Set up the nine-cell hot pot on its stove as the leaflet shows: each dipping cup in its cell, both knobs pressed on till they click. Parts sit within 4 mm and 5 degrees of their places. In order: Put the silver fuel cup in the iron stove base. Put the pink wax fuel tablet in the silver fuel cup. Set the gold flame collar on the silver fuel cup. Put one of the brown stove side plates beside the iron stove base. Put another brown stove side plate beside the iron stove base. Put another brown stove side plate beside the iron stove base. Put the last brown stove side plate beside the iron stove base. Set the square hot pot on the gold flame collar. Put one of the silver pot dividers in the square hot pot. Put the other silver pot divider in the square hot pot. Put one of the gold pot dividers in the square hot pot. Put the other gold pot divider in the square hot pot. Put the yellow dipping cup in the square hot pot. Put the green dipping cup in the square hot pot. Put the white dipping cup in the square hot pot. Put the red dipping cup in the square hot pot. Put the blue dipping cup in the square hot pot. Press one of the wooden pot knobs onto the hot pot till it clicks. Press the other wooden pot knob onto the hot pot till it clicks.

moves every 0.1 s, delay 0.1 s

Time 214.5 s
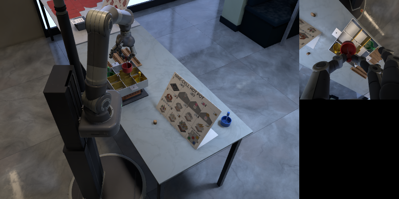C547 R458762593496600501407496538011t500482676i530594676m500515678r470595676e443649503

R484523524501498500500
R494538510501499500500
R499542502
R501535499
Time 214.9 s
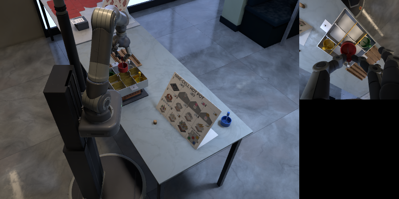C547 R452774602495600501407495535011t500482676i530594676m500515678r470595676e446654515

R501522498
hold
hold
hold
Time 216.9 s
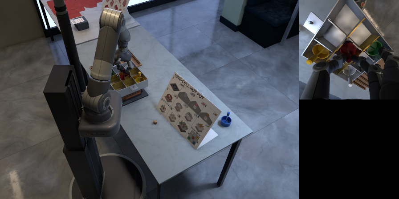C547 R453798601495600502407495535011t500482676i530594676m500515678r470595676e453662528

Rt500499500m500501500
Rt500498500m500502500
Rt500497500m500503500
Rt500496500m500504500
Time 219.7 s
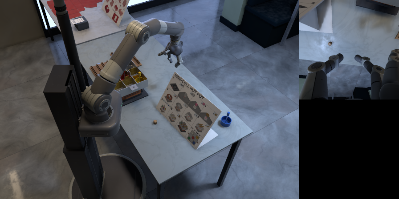C547 R543792610502600507442496582033t500470676i530621660m500527678r470625657e483682534

R560507476501514497500
R555507471501513498500
R553506465501513498500
R549506459501514498500
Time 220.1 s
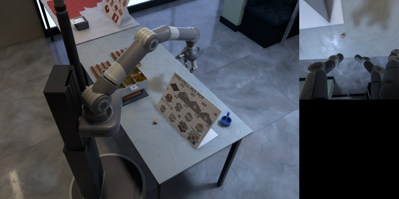C547 R569795599506600507460496592033t500470676i530621660m500527678r470625657e493692533

R545506455501514497500
R541506452501513497500
R538506448500512498500
R535506446500512498500
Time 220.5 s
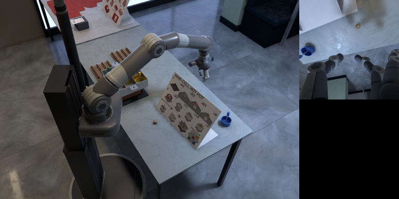C547 R588798579511599506480496598033t500470676i530621660m500527678r470625657e501696525

R533505445500512498500
R531505444500511498500
R532506444500511498500
R532506444500511498500
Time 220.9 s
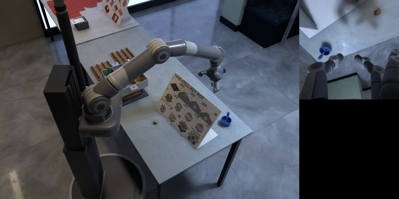C547 R603800554514599504498496600033t500470676i530621660m500527678r470625657e507697516

R532507445499512499500
R531508447499511499500
R529511451500510498500
R521516463500508498500
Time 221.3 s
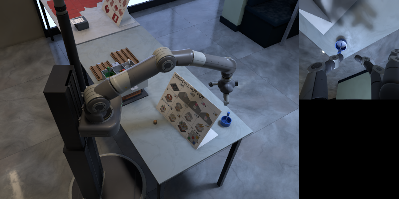C547 R617804530516599501515497599033t500470676i530621660m500527678r470625657e514703507

R512520478499505499500e508518497
R505522492
R502521499
R501513499500500499500
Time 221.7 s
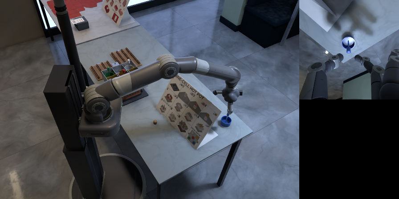C547 R621813522517599499521497598033t500470676i530621660m500527678r470625657e518711503

hold
hold
hold
R499508501
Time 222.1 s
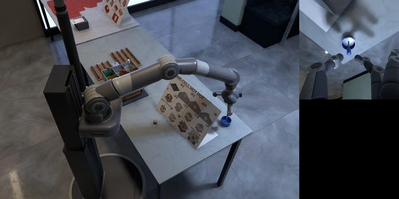C547 R622815522517598499521497598033t500470676i530621660m500527678r470625657e519712503

R499516501
R499520501
R500516501
R500510500
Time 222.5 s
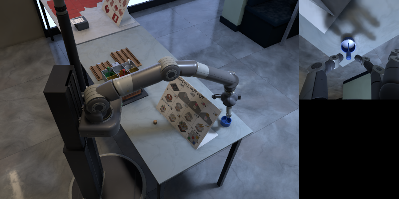C547 R621821522517598499521497598033t500470676i530621660m500527678r470625657e519715504

hold
hold
hold
Rt500505500i500503497m500494500
hold
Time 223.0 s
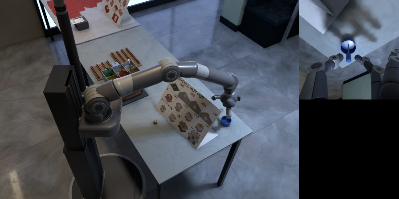C547 R621823522518598499521497598033t500471676i530621660m500527678r470625657e520717504

Rt500505500m500494500
Rt500505500m500494500
Rt500505500m500494500
Rt500505500m500494500
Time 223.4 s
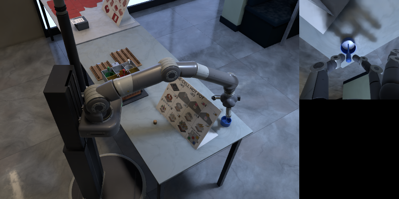C547 R621823522518598499521497598019t500477676i530620661m500519678r470625657e520717504

Rt500505500m500494500
Rt500501500m500494500
Rt500502499m500495498r500499501
Rt500506497i500501499m500490495r500494505
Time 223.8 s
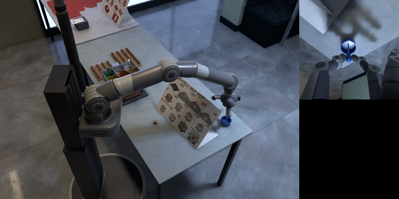C547 R621823522518598499521497598013t500479676i530620661m500515679r470625657e520717504

Rt500510496i500497503m500486493r500493506
Ri500493505r500492506
Rt500510497i500493506m500486494r500492506
Ri500492505r500492506
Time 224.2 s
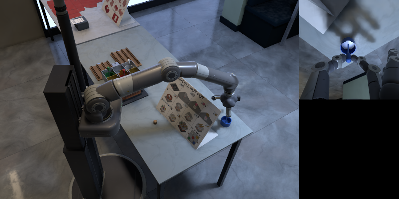C547 R621823522517598499521497598011t500480675i530615665m500514678r470617663e520717504

Ri500492505r500492505
Ri500492505r500492505
Ri500492505r500492505
R500494500i500492504r500492505
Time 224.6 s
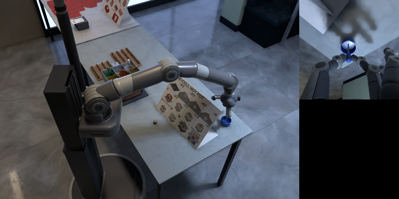C547 R621823522517598499521497598011t500480676i530605671m500514678r470607670e520717504

R500483500r500492505
R499469500
R498456501i500496502r500496502
R493452508500499500500
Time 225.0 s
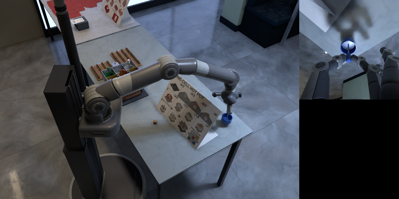C547 R621813522518598499521497598011t500480676i530598675m500514678r470599675e519712504

R484456520500497500500
R474464533500496501500
R466471542500495501500
R462478547500495501500i500499500r500499500
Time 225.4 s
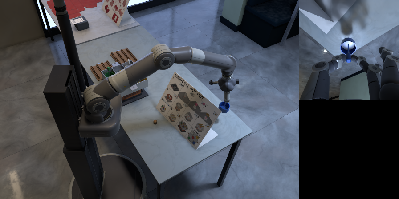C547 R613796533518598501517496599011t500480676i530595676m500514678r470597676e512698506

R461483548500495500500
R461487549500494500500
R461488549499494501500r500499500
R460488549499494501500
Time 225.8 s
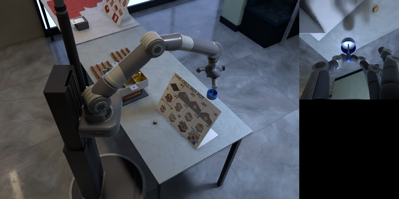C547 R596789554518598502508496600011t500480676i530594676m500514678r470596676e500686514

R459489549500494501500e476487520
R458488547500494501500
R456487545500494500500
R453487541500494500500
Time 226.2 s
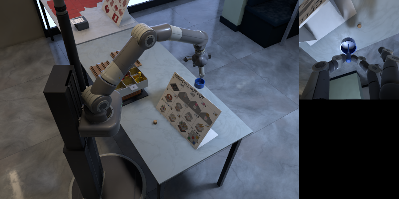C547 R578783576517598503499497600010t500480676i530594676m500514678r470595676e490680522

R450486537500493501500
R447486532500493501500
R444487527500493501500
R441486521500493501500
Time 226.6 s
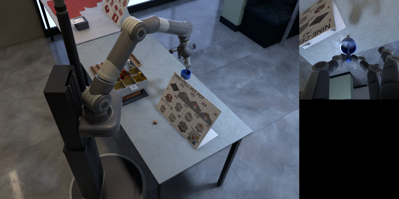C547 R555778591517598505488497599010t500480676i530594676m500514678r470595676e478672526

R440485515500493500500
R439486509500493500500
R438486503500493501500
R437487497500493501500
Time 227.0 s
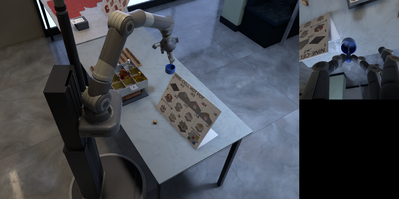C547 R529772597517598507478497597010t500480676i530594676m500514678r470595676e464663522

R438487491500493501500
R439487487499494501500
R439488483499494501500
R440488481499494501500
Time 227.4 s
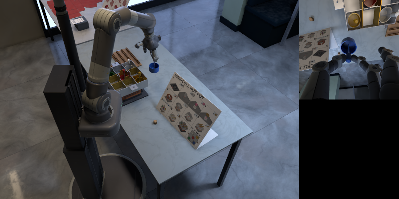C547 R501766593516598509468497595010t500480676i530594676m500514678r470595676e450653512

R440488479499494501500
R440489479500494501500
R440490479500494501500
R439492479499494501500
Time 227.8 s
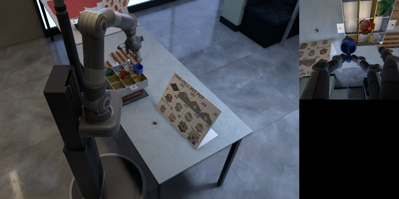C547 R475761585515598511459496591010t500480676i530594676m500514678r470595676e437647496

R439496480499494501500
R445505482499495501500
R456516485499496501500
R471529491499497501500
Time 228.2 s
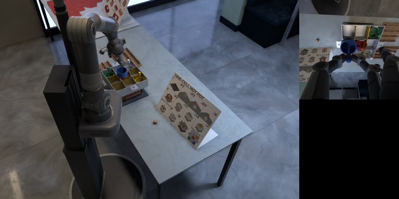C547 R450762576514598512451497587010t500480676i530594676m500514678r470595676e428646483

R487541496
R496543499
R500534500
R500520500
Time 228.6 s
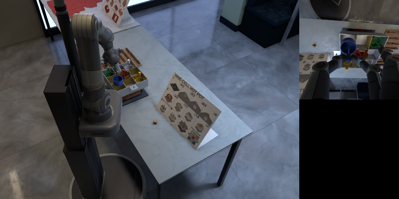C547 R444778574513599511450498586010t500480676i530594676m500514678r470595676e430646490

R500508499
hold
R500499500
hold
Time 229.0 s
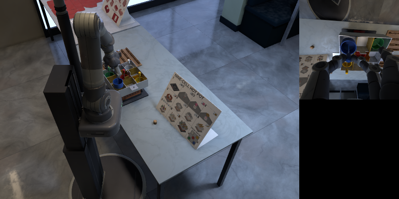C547 R444782574513599511450497586010t500480676i530594676m500514678r470595676e432647494

hold
R502501500
R503503500
R502508500
R500514500
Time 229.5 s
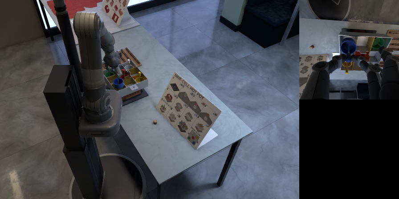C547 R445783574513599511450497586010t500480676i530594676m500514678r470595676e432647495

R499518500
R500519500e502504518
R500520500e502504519
R499520500e503505518
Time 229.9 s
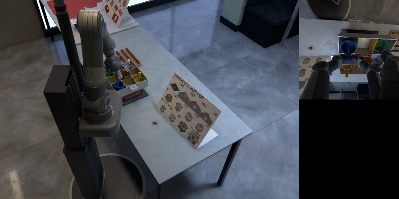C547 R445790574513599511450497586010t500480676i530594676m500514678r470595676e434648501

R500517499
R500512499
R500506499500500500500
R500502500
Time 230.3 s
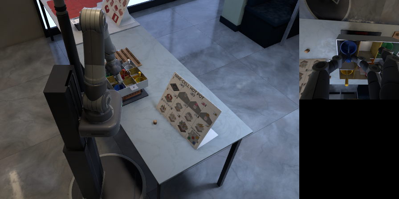C547 R445798574513599511450497586010t500480676i530594676m500514678r470595676e435650508

hold
hold
Rt500508497m500490496
Rt500503499m500497499
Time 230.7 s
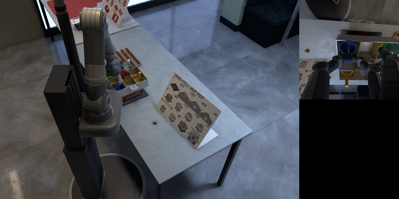C547 R445798574513599511450497586010t500480676i530594676m500514678r470595676e436650509

Rt500499500m500501500
Rt500498500m500502500
Rt500496500m500502500
Rt500495500m500503500
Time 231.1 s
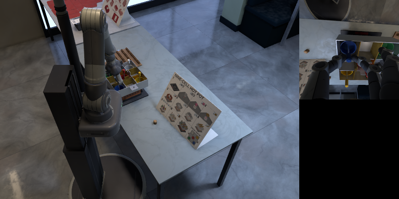C547 R445798574513599511450497586014t500479676i530594676m500517679r470595676e435650509

Rt500488500i500514493m500513500r500514493
Rt500490500i500520489r500517491
Rt500493500i500522486r500517490
Ri500516489r500516489
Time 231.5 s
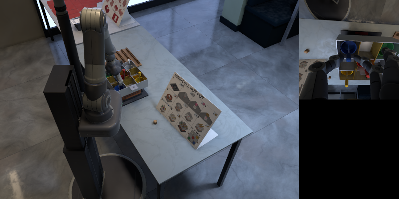C547 R445798574513599511450497586033t500470676i530606671m500526679r470605671e435650508

Ri500511491r500513490
Ri500506495r500509492
R500498500i500502498r500505496
R500490500
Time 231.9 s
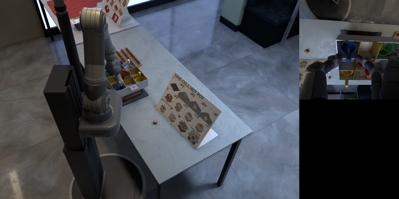C547 R445798574513599511450497586039t500467676i530621661m500530679r470622659e435650508

R500480500i500505496r500501499
R501473500
R505471501i500503497r500501499
R518476508499503501500r500503497
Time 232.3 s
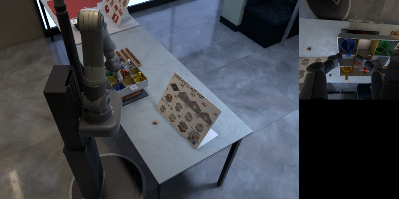C547 R445790575513599511450497586039t500467676i530624658m500530679r470622659e434648501

R532483517499507501500
R545488524499509502500r500504496
R553490526499510502500
R556491526499510502500
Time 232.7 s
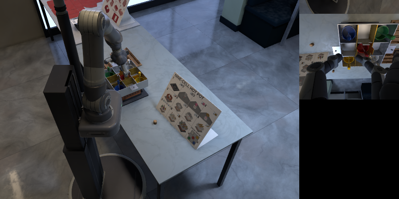C547 R458782581512599509457497590039t500467676i530625657m500530679r470621660e437648501

R557493526499510502500
R558493525500511502500
R559493522500511502500
R560492516500511501500
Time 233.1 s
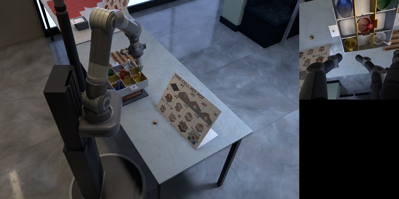C547 R483779592509599505473497596040t500467676i530625657m500530679r470622660e448653512

R561493512500511501500
R561493508500510502500e525516516
R562493503501510502500e525516514
R562493498501511502500
